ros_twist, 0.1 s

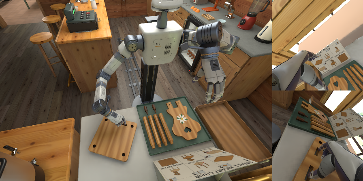R 450 -409 45, 0 0 -100, 47 88 0, 55, tips 15 -1 125, 15 95 126, 6 43 74, -10 40 66, -22 39 60. L 624 -30 501, 0 0 -100, -100 0 0, 96, tips 15 12 123, 21 -106 124, 4 -106 125, -13 -107 122, -28 -104 102. Base. Camera 913 -380 916, -64 14 -76, 22 97 -1

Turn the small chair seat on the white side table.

right_twist: {linear: {x: 0.000, y: -0.005, z: -0.036}, angular: {x: 0.00, y: 0.00, z: 0.00}}
right_gripper: {position: 0.056}
right_thumb: {thumb_x: 0.000, thumb_y: 0.000, thumb_z: 0.000}
right_index: {index_x: 0.000, index_y: 0.000, index_z: 0.000}
right_middle: {middle_x: 0.000, middle_y: 0.000, middle_z: 0.000}
right_ring: {ring_x: 0.000, ring_y: 0.000, ring_z: 0.000}
right_little: {little_x: 0.000, little_y: 0.000, little_z: 0.000}
left_twist: {linear: {x: 0.000, y: 0.000, z: 0.000}, angular: {x: 0.00, y: 0.00, z: 0.00}}
left_gripper: {position: 0.096}
left_thumb: {thumb_x: 0.000, thumb_y: 0.000, thumb_z: 0.000}
left_index: {index_x: 0.000, index_y: 0.000, index_z: 0.000}
left_middle: {middle_x: 0.000, middle_y: 0.000, middle_z: 0.000}
left_ring: {ring_x: 0.000, ring_y: 0.000, ring_z: 0.000}
left_little: {little_x: 0.000, little_y: 0.000, little_z: 0.000}
cmd_vel: {linear: {x: 0.000, y: 0.000}, angular: {z: 0.00}}
